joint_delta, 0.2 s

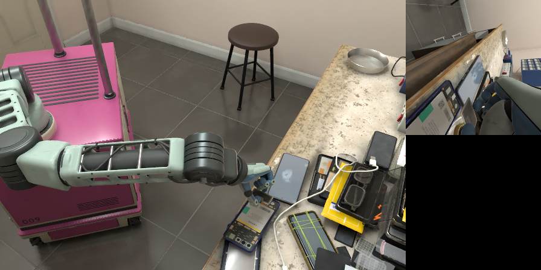R joints -12 79 94 59 -64 55 -78, 864 586 61, 46 37 -81, -69 73 -6, 12, tips 14 22 90, 14 57 91, 5 37 57, -8 35 50, -18 34 46. Camera 1274 347 698, -70 17 -69, 23 97 0

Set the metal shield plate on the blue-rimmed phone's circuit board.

R531510507504497508473497t500502499i501497499m500500499l500500500
